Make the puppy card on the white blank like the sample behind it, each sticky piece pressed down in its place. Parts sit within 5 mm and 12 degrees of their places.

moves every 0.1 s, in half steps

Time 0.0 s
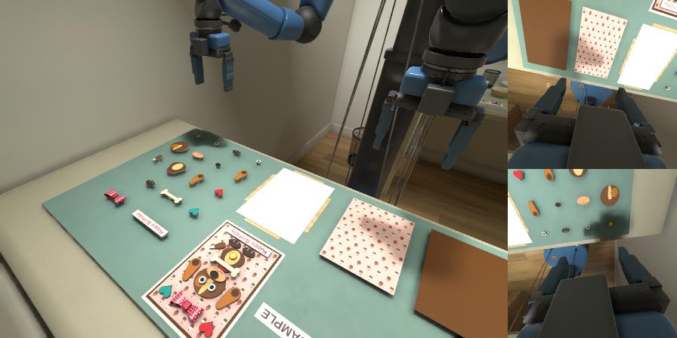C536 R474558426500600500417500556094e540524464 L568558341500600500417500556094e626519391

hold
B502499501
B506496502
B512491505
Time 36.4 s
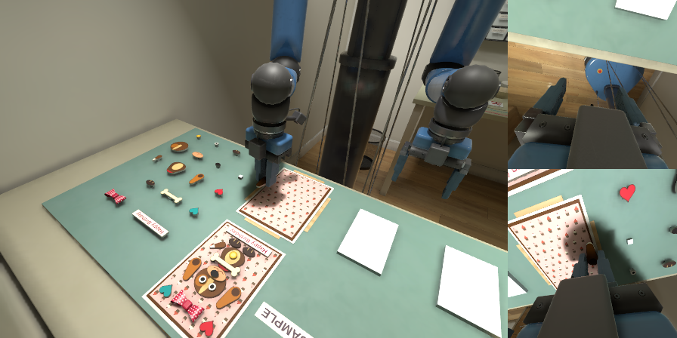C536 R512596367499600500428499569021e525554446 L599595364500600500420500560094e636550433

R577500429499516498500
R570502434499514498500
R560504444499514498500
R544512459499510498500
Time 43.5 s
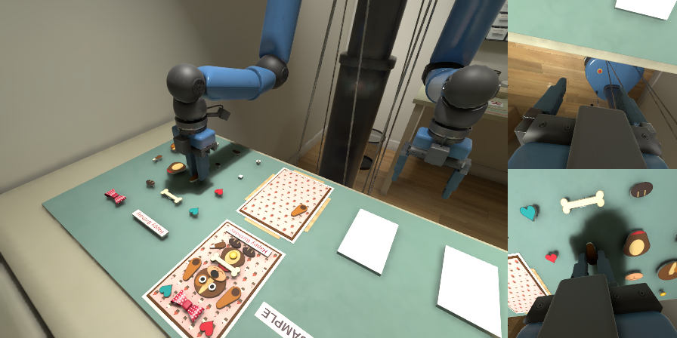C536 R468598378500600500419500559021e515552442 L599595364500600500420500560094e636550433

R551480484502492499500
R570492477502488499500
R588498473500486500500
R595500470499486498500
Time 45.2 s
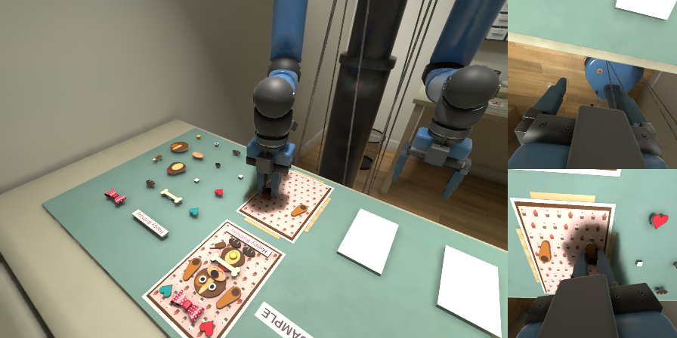C536 R511601365500600500408500539021e525553443 L599595364500600500420500560094e636550433

R501504502
R500506500500500500510
R500504500500500500506
hold
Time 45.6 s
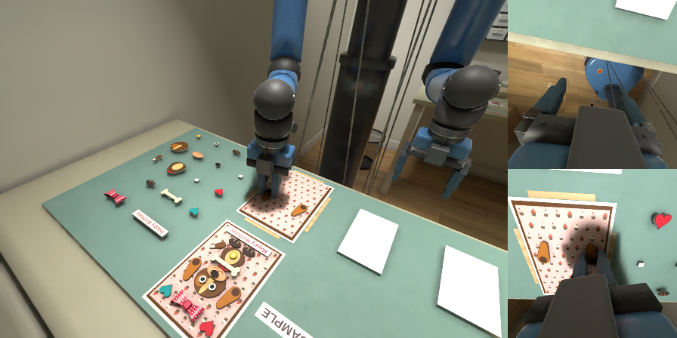C536 R511602365500600500408500539023e525553443 L599595364500600500420500560094e636550433

hold
hold
hold
hold
R500494500
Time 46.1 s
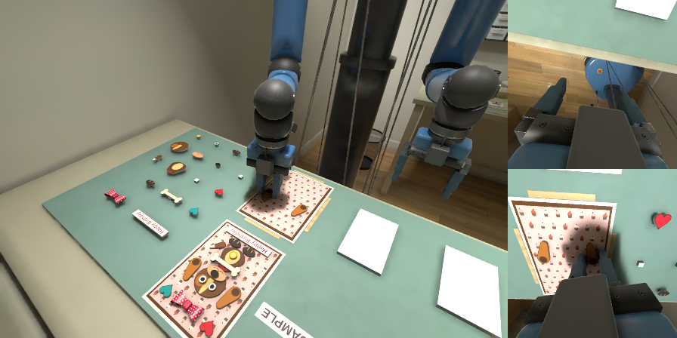C536 R511602365500600500408500539027e525553443 L599595364500600500420500560094e636550433

R503488500502500499500
R516488498502500493500
R526494495502500489500
R526498495503500490500
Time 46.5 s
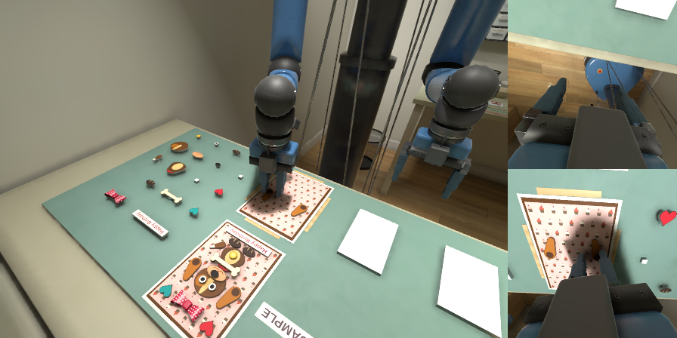C536 R513600364503600501408503539027e525553442 L599595364500600500420500560094e636550433

R520498497504500492500
R512502499
R504506499
R500506500
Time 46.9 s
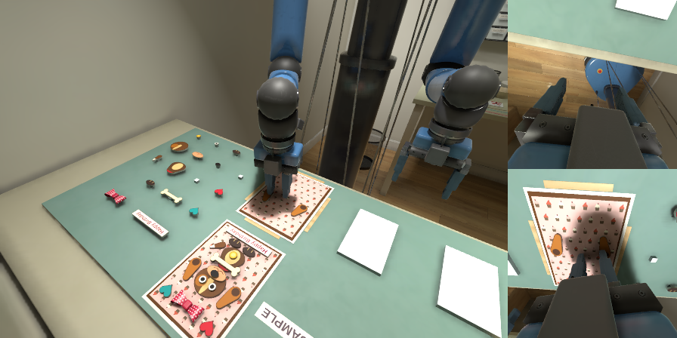C536 R517601364508600503408506539027e525553441 L599595364500600500420500560094e636550433

R500504500
hold
hold
R500496500498500507500
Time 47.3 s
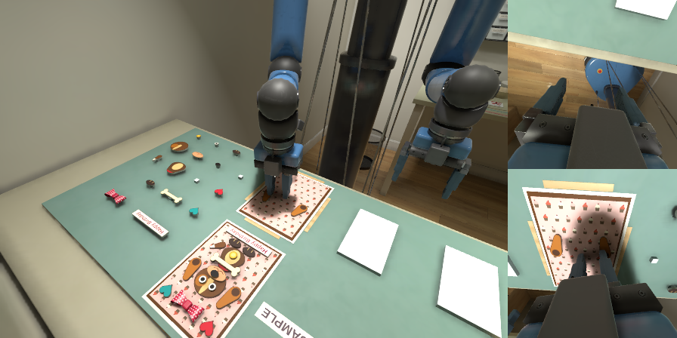C536 R517601364507600502408506539027e525553441 L599595364500600500420500560094e636550433

R497490502495498516500
R486478511497492512500
R471470522498484504536
R452478536500474500500
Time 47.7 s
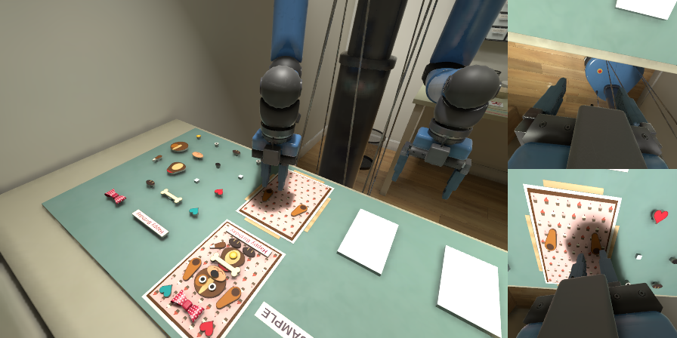C536 R514597366500600500406500533027e525553444 L599595364500600500420500560094e636550433

R435494550500466500500
R419500559500460500500
R411500565500454500500
R408500568501450502500
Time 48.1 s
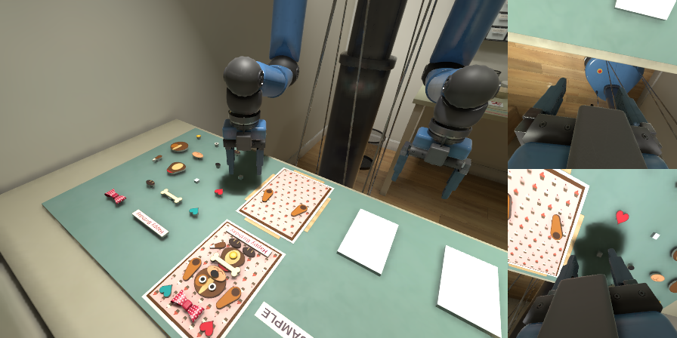C536 R494596380501600500400501499063e525554452 L599595364500600500420500560094e636550433

R408500570501450502500
R407500569501452502500
R407500569501452502500
R405500570501450502500
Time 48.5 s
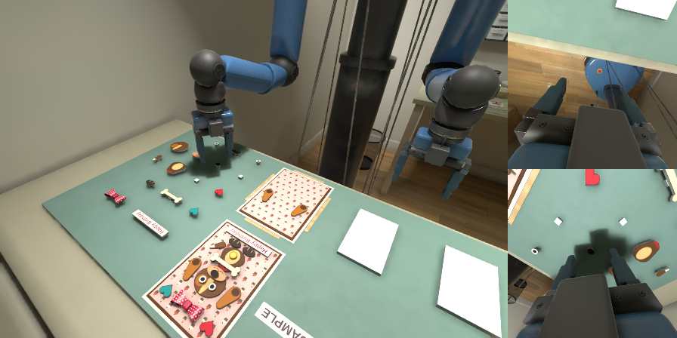C536 R474596396500600500407500462063e525554455 L599595364500600500420500560094e636550433

R405500570501450502500
R404500568501450502500
R408500568501452502500
R419500559500458500500
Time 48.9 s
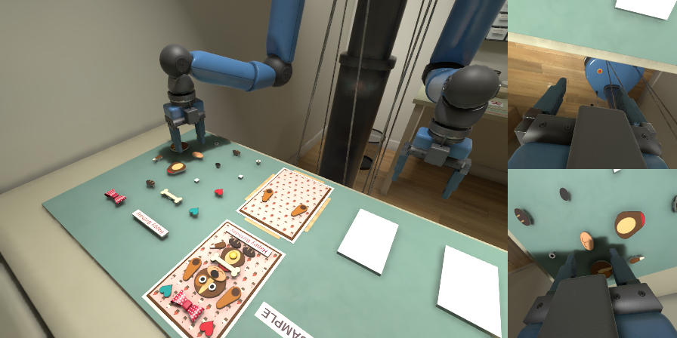C536 R454596411500600500427500432063e520554454 L599595364500600500420500560094e636550433

R435502547500466500500
R454506532501478502500
R473510518501486502500
R486510508
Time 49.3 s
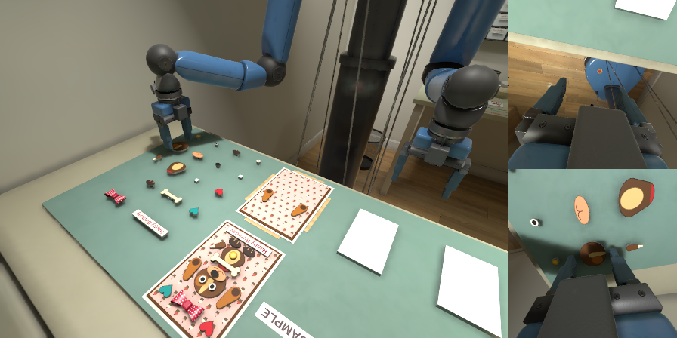C536 R445598417501600500439500421063e515553453 L599595364500600500420500560094e636550433

R496508501
R500504500
hold
hold
R502504499500498500500
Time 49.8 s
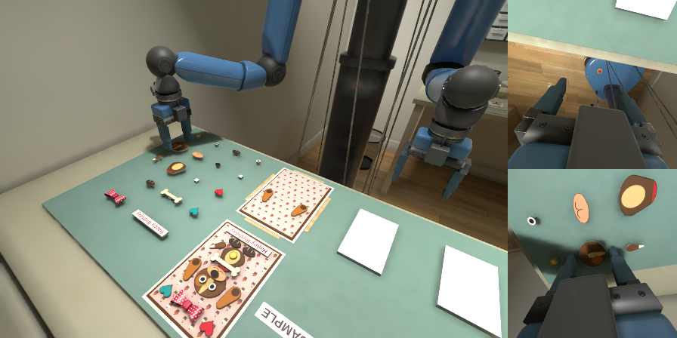C536 R445598417500600500439500421063e515553453 L599595364500600500420500560094e636550433

R503510498500496500500
R502512499
R500510500500500500485
hold
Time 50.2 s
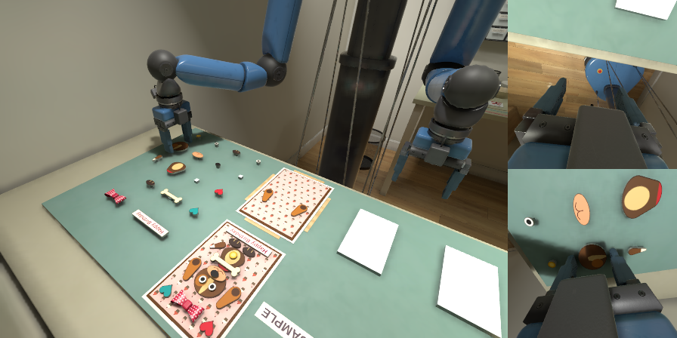C536 R445601417500600500440500420063e516553453 L599595364500600500420500560094e636550433

hold
hold
hold
R500494500
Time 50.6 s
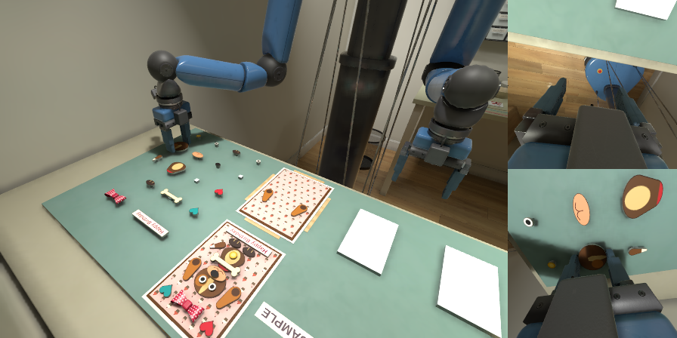C536 R445601417500600500440500420051e516553453 L599595364500600500420500560094e636550433

R503486498501500502496
R516478488
R532472476
R548480461
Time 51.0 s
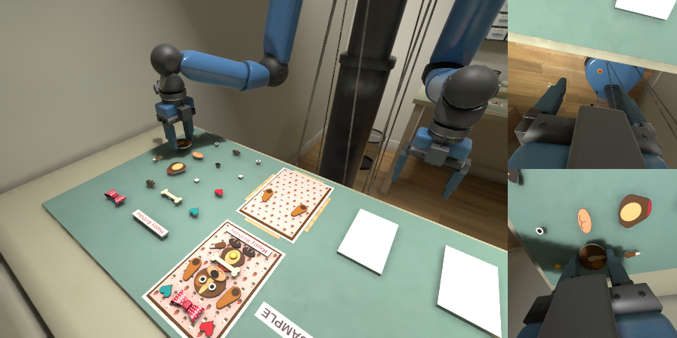C536 R450596413499600501440500420051e517554453 L599595364500600500420500560094e636550433

R567494446
R583500434
R590500426
R595500423
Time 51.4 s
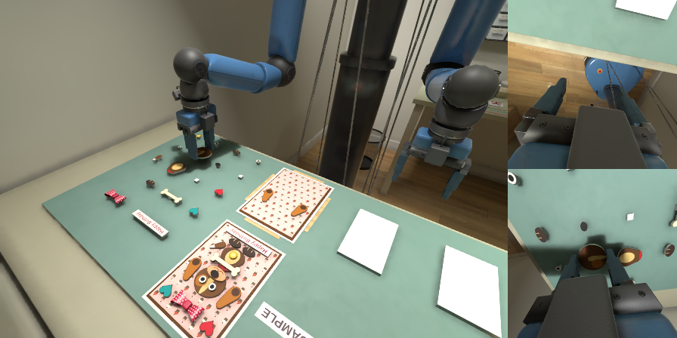C536 R468596398499600501440500420051e522554454 L599595364500600500420500560094e636550433

R596500422
R596500422
R596500422
R596500422
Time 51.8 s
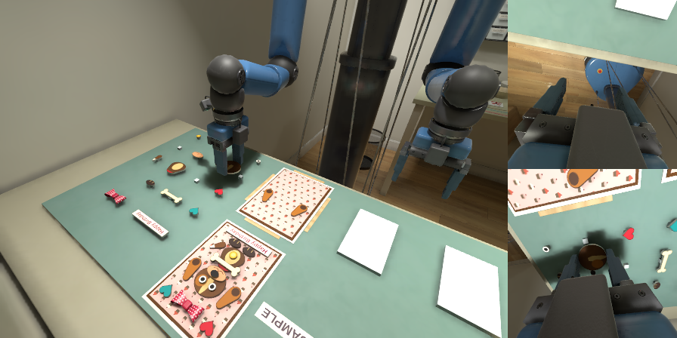C536 R490596381499600501440500420051e524554452 L599595364500600500420500560094e636550433

R595500420
R595500420
R595500423
R582502432
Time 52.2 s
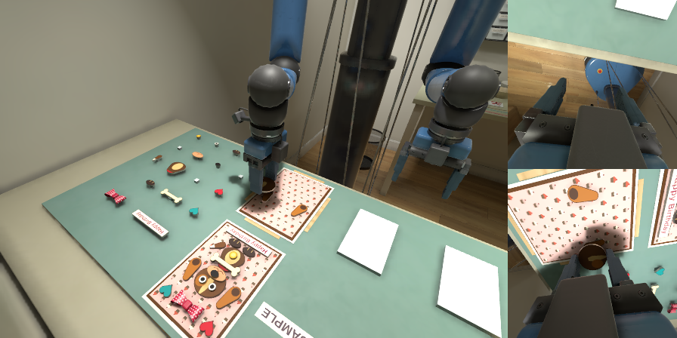C536 R510596364499600501440500420051e524553442 L599595364500600500420500560094e636550433

R566504445
R544512462
R526520478
R512518489
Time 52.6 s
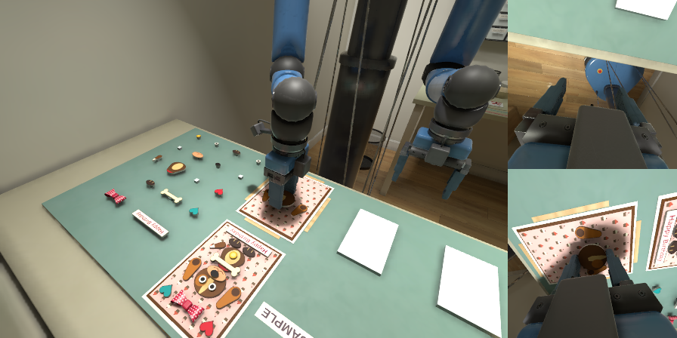C536 R519599357500600501440500420051e525551436 L599595364500600500420500560094e636550433

R503510498
R500504500
hold
hold
R500502500
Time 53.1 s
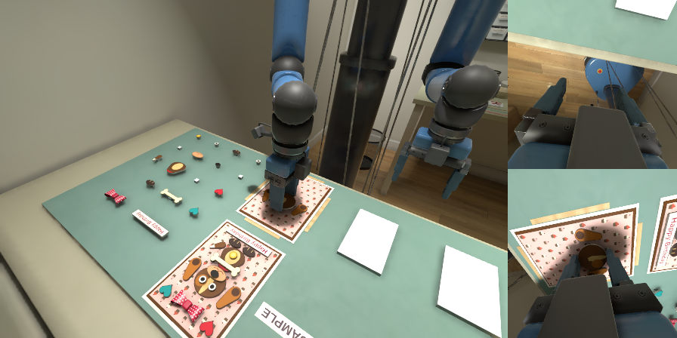C536 R519600357500600500440500420051e526551436 L599595364500600500420500560094e636550433

R500506500
R498508501
R498508501498498501510
R500504500498500501506
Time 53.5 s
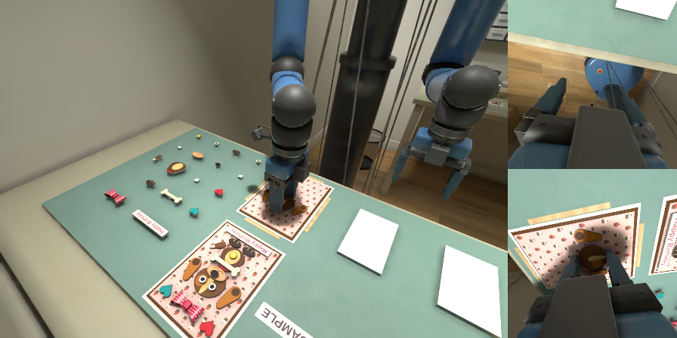C536 R519602357500600500440500420051e526551436 L599595364500600500420500560094e636550433

R500500500500500500500
R500500500
R500500500
R500494500
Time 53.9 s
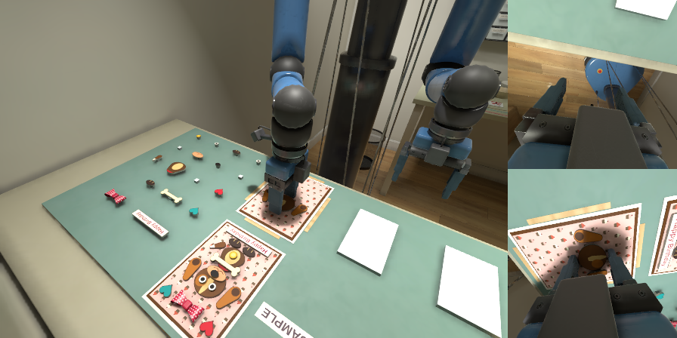C536 R519602357500600500441500420057e526551436 L599595364500600500420500560094e636550433

R501488504
R508488524504500499500
R515492546512500499500
R515494546513500500500
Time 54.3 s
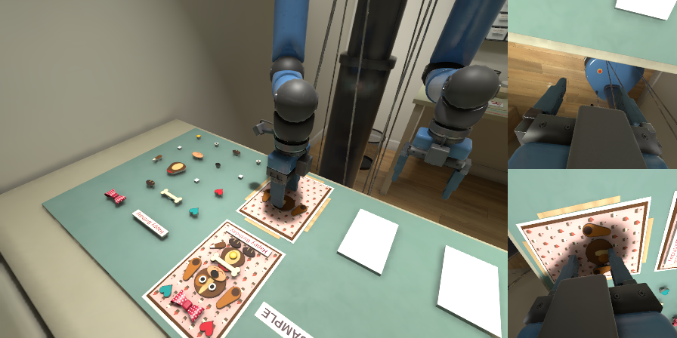C536 R521600362500600504441503420057e526552439 L599595364500600500420500560094e636550433

R511498534510500500500
R506502518
R501506504
R500506500
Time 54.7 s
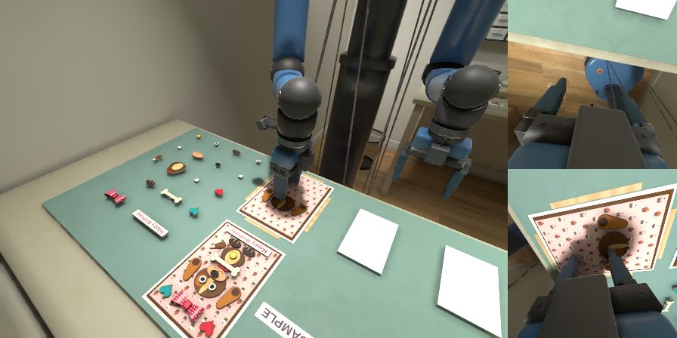C536 R522600367500600508441507420057e526553441 L599595364500600500420500560094e636550433

R500504500
hold
hold
R500498500491500502500
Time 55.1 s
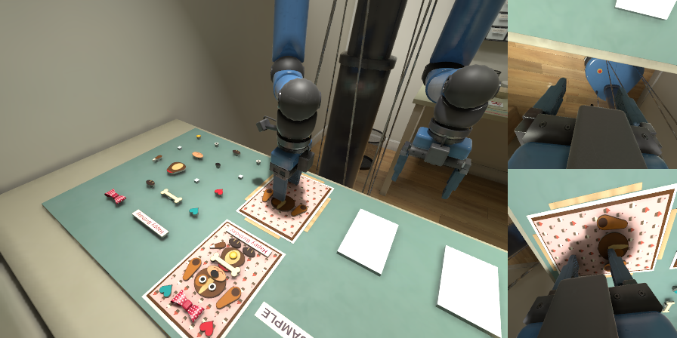C536 R522601367500600508440507420057e526553441 L599595364500600500420500560094e636550433

R498492504483500501500
R489478516487500500500
R476470531496500498470
R462480549500502500500
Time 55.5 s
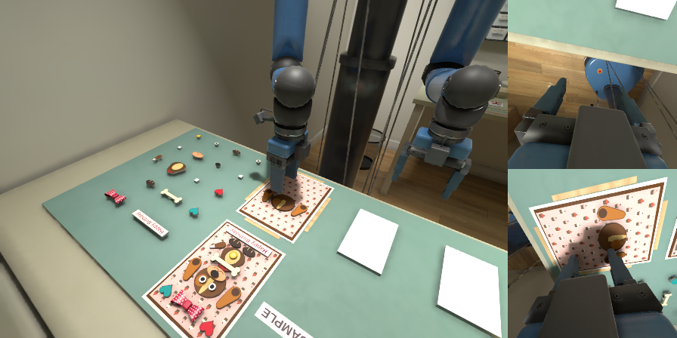C536 R519597370500600500441500420057e526554448 L599595364500600500420500560094e636550433

R450494566
R439500582500502500500
R430500593
R427500599500502500500
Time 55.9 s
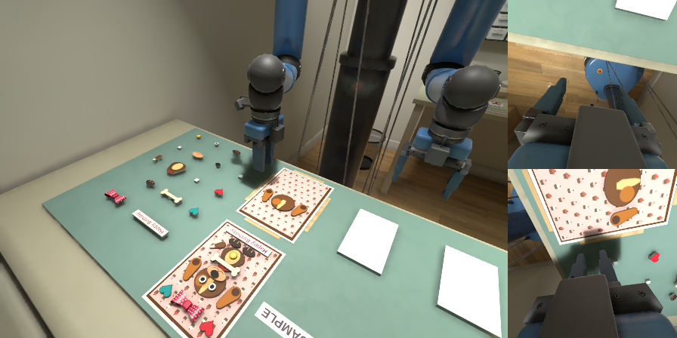C536 R506596387500600499439500421027e528554462 L599595364500600500420500560094e636550433

R429500595
R439502582501502502500
R450504566
R464508545501502502500
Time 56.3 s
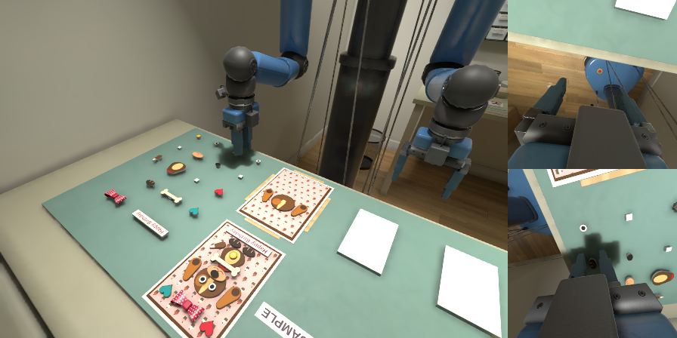C536 R493596406501600499438500421027e536553471 L599595364500600500420500560094e636550433

R478510527
R488510511
R497510502
hold
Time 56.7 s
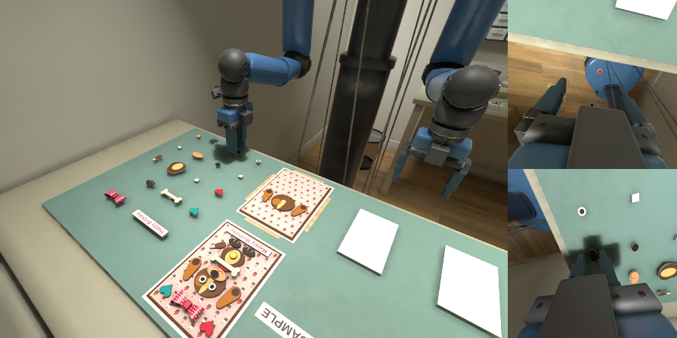C536 R490598409500600500438500422027e537553472 L599595364500600500420500560094e636550433

hold
hold
R497504500500496500500
R496510501500492500500
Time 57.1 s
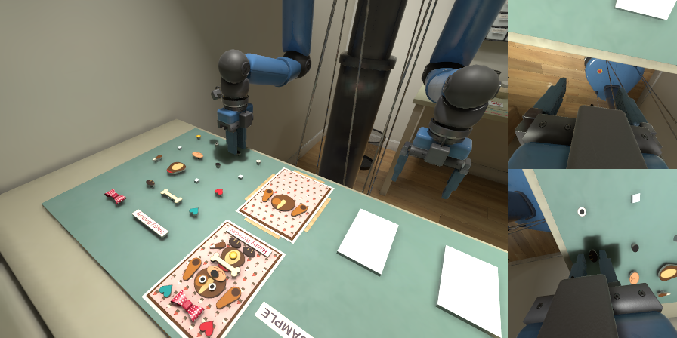C536 R490599409500600500438500422027e537553472 L599595364500600500420500560094e636550433

R496512501500494500500
R498510501500496500485
hold
hold
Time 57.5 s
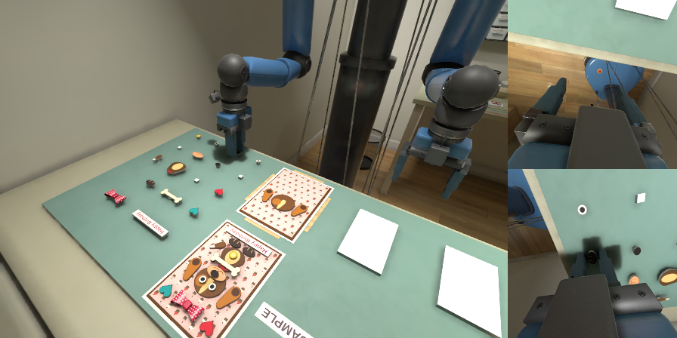C536 R489601409500600500441500419027e537553472 L599595364500600500420500560094e636550433

hold
hold
hold
hold
R500494500500500500496
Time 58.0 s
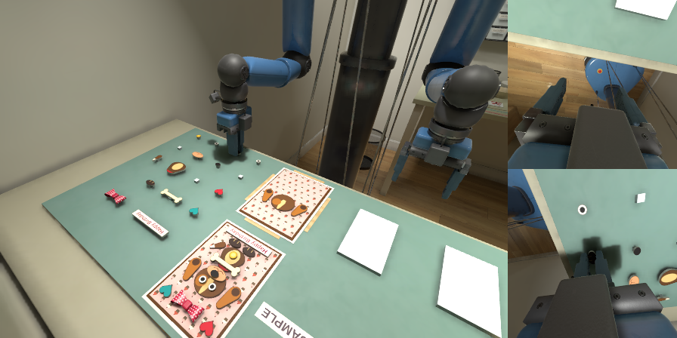C536 R489601409500600500441500419015e537553472 L599595364500600500420500560094e636550433

R503488498
R514478489
R529472478
R546480462
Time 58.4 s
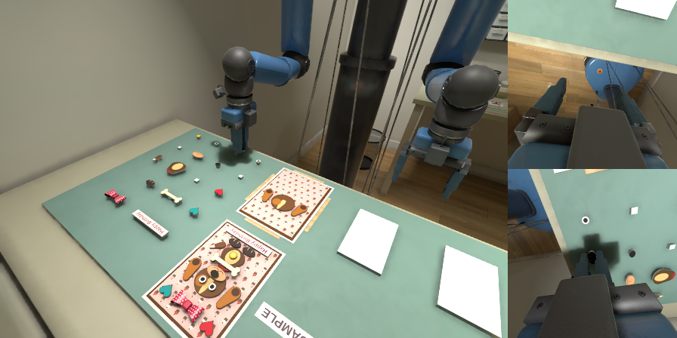C536 R494596406500600500441499419015e536553472 L599595364500600500420500560094e636550433

R561492448500502500500
R574500436
R584500428
R590500426
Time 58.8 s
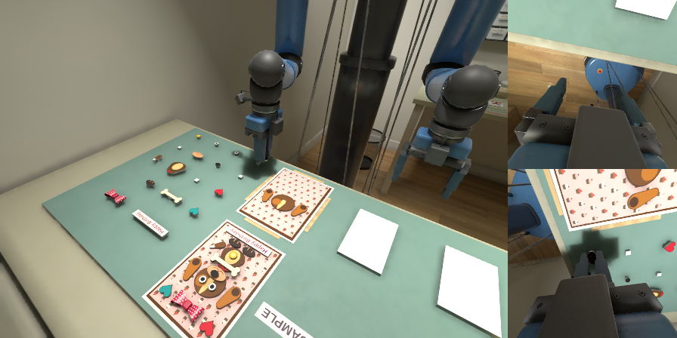C536 R511596391499600500441499419015e530554469 L599595364500600500420500560094e636550433

R588502428
R577504436
R562508450
R542516466
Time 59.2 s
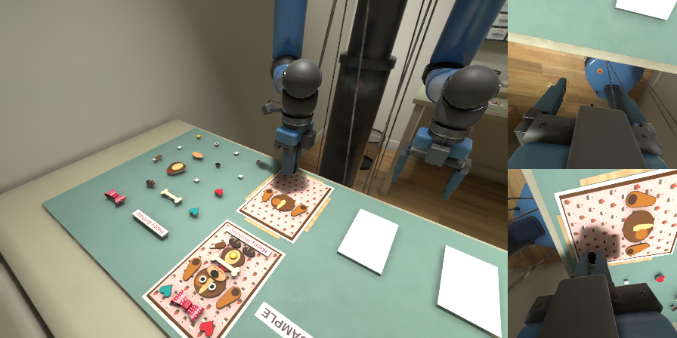C536 R526597379499600500441500419015e527554458 L599595363500600500420500560094e636550433

R524522479
R512518489
R503512498
hold
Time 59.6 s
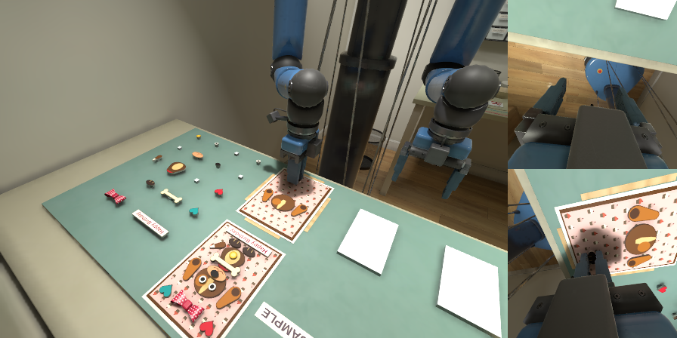C536 R529601377500600500441500419015e528554456 L599595364500600500420500560094e636550433

hold
hold
R500502500
R498504501
R498506501
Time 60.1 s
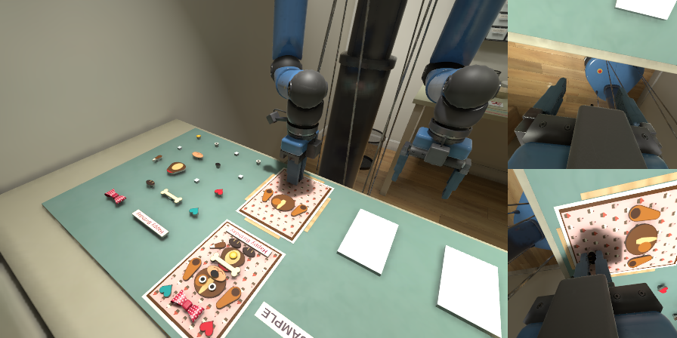C536 R528601377500600500441500419015e527554456 L599595364500600500420500560094e636550433

R500506500500502500510
R500502500500502500506
R500500500500500500500
hold
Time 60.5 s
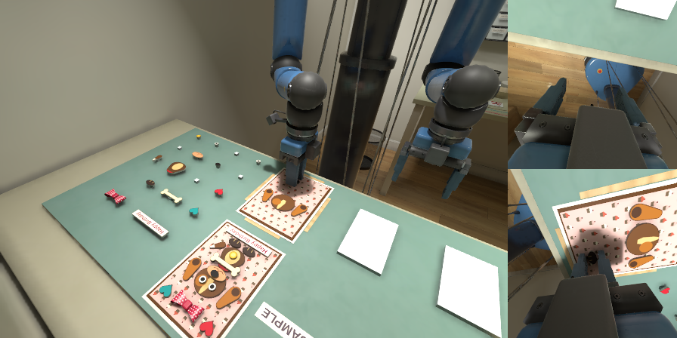C536 R528602377500600500440500420023e527554456 L599595364500600500420500560094e636550433

R500498500
R500492500
R500488503
R502490516507500500500
